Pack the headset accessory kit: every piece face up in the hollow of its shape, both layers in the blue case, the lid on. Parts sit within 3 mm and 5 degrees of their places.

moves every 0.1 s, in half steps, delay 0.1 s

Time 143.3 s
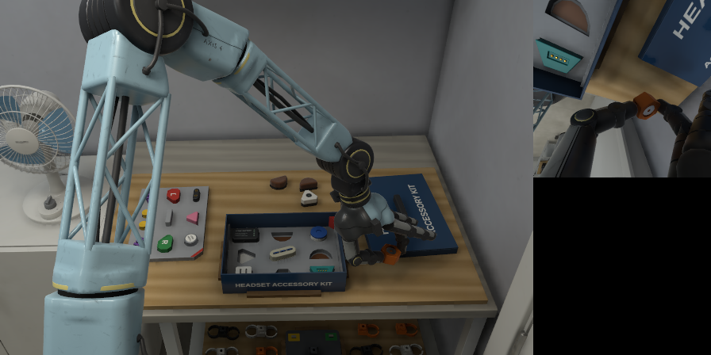C539 R547715440528595490589478539031t500512660i530626656m500566678r470627655e451567416

R396484518498550501500
R387486519498552501500
R382492521498556501500
R380500521498558501500
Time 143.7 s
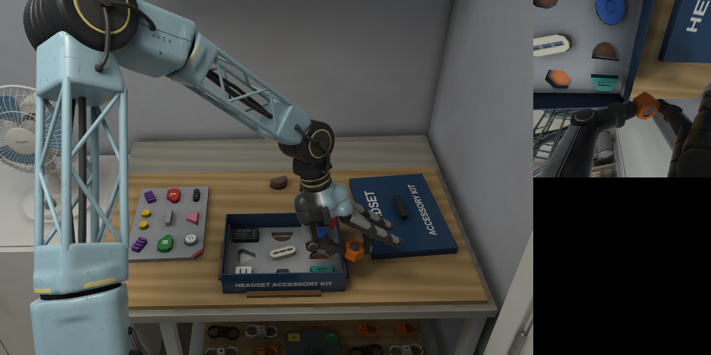C539 R526711443523595481597478505031t500512660i530626656m500566678r470627655e432568417

R384508520497554503500
R392512519499550503500
R413512513499542503500
R436510511499532503500
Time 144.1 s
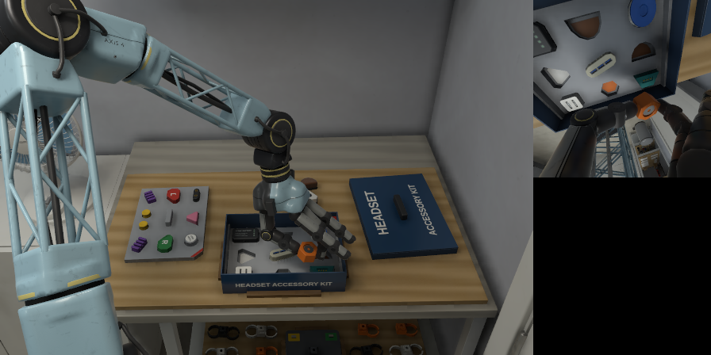C539 R502712447514596474592478468031t500512660i530626656m500566678r470627655e415573419

R462506508499518503500
R482504504
R496502500500502500500
hold
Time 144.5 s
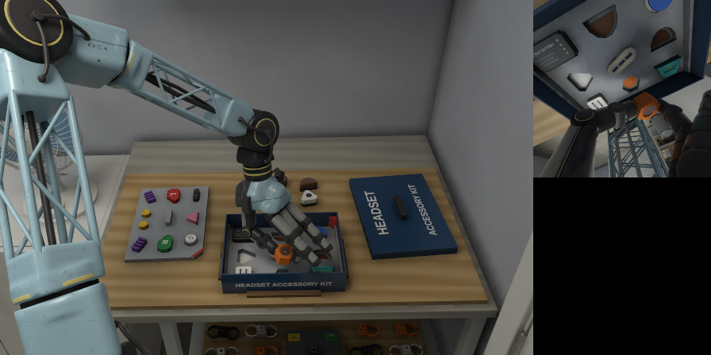C539 R493713448509595472586478454031t500512660i530626656m500566678r470627655e410575419

R500500500
R502510499502500506500
R507528497507502514500
R512544498510502515500
